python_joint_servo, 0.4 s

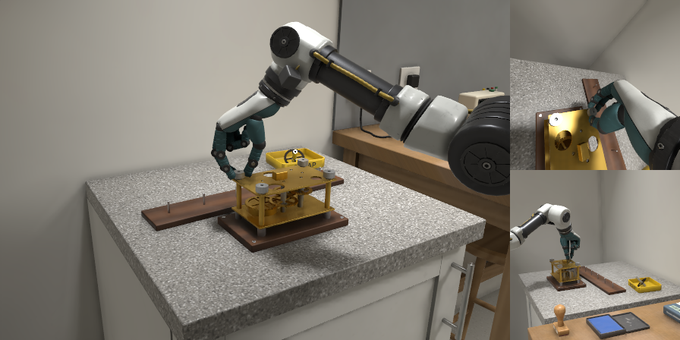R joints 31 21 85 34 -81 -21, 575 -329 974, 0 0 -100, 93 37 0, 11, tips 11 34 123, 24 59 125, 6 60 125, -10 40 60, -21 39 54. Torso joints 440. Base. Camera 200 306 1227, 45 -83 -32, -88 -48 0
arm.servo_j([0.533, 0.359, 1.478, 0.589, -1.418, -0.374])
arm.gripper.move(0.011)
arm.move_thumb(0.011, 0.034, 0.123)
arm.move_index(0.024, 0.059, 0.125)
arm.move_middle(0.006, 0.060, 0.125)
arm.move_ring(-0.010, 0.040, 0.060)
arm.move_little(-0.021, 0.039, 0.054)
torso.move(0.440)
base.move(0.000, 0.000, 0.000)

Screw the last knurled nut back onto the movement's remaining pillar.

arm.servo_j([0.511, 0.099, 1.465, -0.250, -1.418, 0.533])
arm.gripper.move(0.000)
arm.move_thumb(0.019, 0.047, 0.119)
arm.move_index(0.023, 0.052, 0.123)
arm.move_middle(0.006, 0.052, 0.121)
arm.move_ring(-0.010, 0.042, 0.057)
arm.move_little(-0.021, 0.041, 0.052)
